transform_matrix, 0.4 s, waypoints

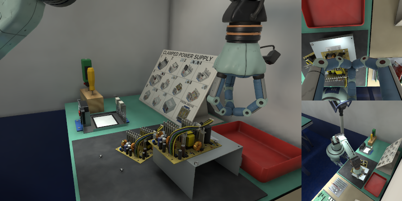R 564 -237 173, 4 3 -100, -54 -84 -4, 3, tips 0 -9 132, 9 5 132, -8 5 132. Base. Camera 247 -522 330, 39 87 -31, 91 -41 1
matrix: 0.844 -0.536 0.035 0.564 -0.537 -0.843 0.028 -0.237 0.015 -0.043 -0.999 0.173; gripper: 0.003; thumb: 0.000 -0.009 0.132; index: 0.009 0.005 0.132; middle: -0.008 0.005 0.132
base: 0.000 0.000 0.000

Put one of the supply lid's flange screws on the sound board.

matrix: 0.385 -0.919 0.086 0.500 -0.922 -0.380 0.071 -0.239 -0.033 -0.107 -0.994 0.173; gripper: 0.000; thumb: 0.000 -0.004 0.128; index: 0.001 0.001 0.126; middle: -0.001 0.000 0.126
